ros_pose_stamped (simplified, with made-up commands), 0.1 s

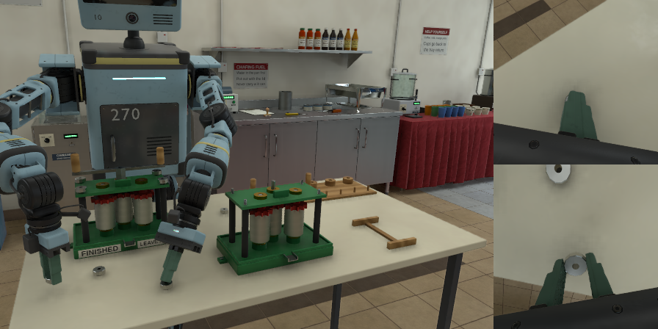R 555 -288 45, 0 0 -100, 89 46 0, 28. L 632 -40 30, 37 -45 -81, -78 -63 0, 0. Base. Camera 1470 -199 540, -88 38 -27, 39 92 1
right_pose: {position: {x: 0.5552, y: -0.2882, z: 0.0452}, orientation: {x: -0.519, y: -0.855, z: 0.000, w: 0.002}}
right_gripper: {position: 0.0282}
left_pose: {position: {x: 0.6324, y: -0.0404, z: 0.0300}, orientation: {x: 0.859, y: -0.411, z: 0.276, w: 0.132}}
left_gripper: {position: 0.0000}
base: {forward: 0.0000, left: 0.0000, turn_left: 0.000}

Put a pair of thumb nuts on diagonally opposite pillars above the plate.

right_pose: {position: {x: 0.5575, y: -0.2886, z: 0.0464}, orientation: {x: -0.519, y: -0.855, z: 0.000, w: 0.002}}
right_gripper: {position: 0.0000}
left_pose: {position: {x: 0.6304, y: -0.0411, z: 0.0231}, orientation: {x: 0.860, y: -0.412, z: 0.269, w: 0.131}}
base: {forward: 0.0000, left: 0.0001, turn_left: 0.000}
